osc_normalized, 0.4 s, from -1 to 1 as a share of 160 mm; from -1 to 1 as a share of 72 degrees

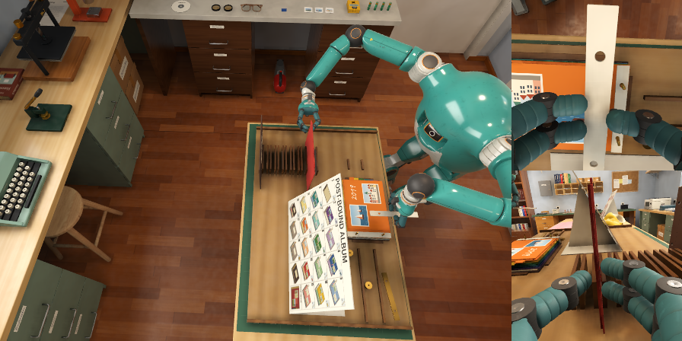R 622 -198 893, 39 92 0, 92 -39 0, 8, tips 0 -13 146, 12 12 147, -12 11 146. L 511 282 956, -7 2 -100, 38 93 0, 14, tips 0 16 129, 12 -15 131, -12 -15 131. Base. Camera 1105 492 2002, -16 -45 -88, -95 32 0

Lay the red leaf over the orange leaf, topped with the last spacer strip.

[0.051, 0.114, 0.001, 0.000, 0.000, 0.000, 0.88, 0.000, 0.000, 0.000, 0.000, 0.000, 0.000, 0.000, 0.000, 0.000, 0.000, 0.000, 0.000, 0.000, 0.000, 0.000, 1.00, 0.000, 0.000, 0.000, 0.000, 0.000, 0.000, 0.000, 0.000, 0.000, 0.000, 0.000, 0.000]
